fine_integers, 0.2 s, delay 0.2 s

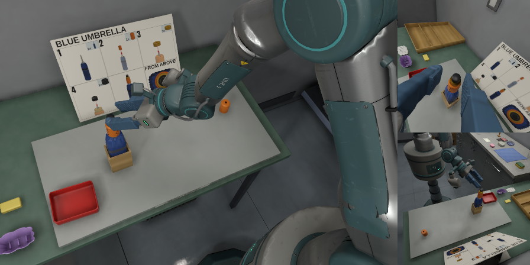R 644 70 335, 71 36 -61, 45 -89 0, 42. Base. Camera 219 310 1015, 30 -43 -85, -69 -71 12
64354,7001,33518,-25734,-6145,-12670,4230,0,0,0

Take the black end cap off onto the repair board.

66380,8066,31304,-25737,-6091,-12724,4230,8,4,0
